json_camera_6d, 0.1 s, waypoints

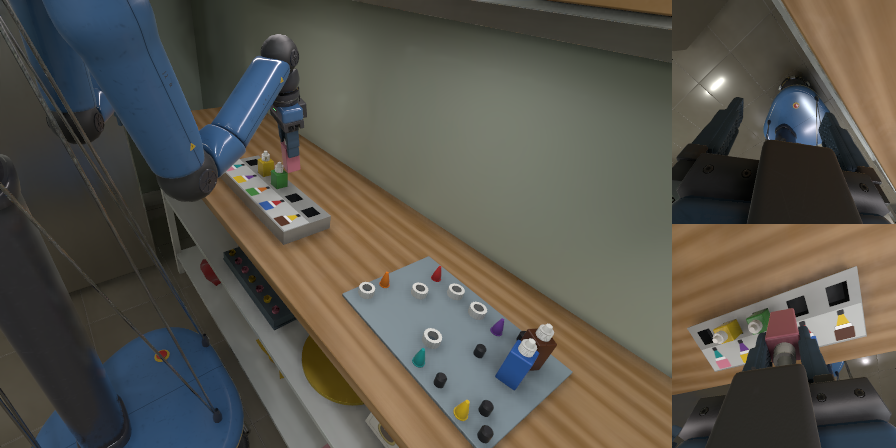R -115 -191 897, 0 70 72, 45 64 -62, 35. L -606 -307 1097, -10 79 61, 98 19 -9, 94. Base. Camera 555, 10 -81 -57
{"right": {"position": [-0.115, -0.191, 0.897], "rotation": [0.892, -0.324, 0.316, 0.453, 0.639, -0.622], "gripper": 0.035}, "left": {"position": [-0.606, -0.307, 1.097], "rotation": [0.191, -0.586, 0.787, 0.977, 0.194, -0.093], "gripper": 0.094}, "base": [0.000, 0.000, 0.000]}

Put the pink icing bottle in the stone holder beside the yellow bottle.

{"right": {"position": [-0.157, -0.235, 0.945], "rotation": [0.883, -0.328, 0.336, 0.469, 0.636, -0.613], "gripper": 0.030}, "left": {"position": [-0.606, -0.307, 1.097], "rotation": [0.191, -0.586, 0.787, 0.977, 0.193, -0.093], "gripper": 0.094}, "base": [0.000, 0.000, 0.000]}
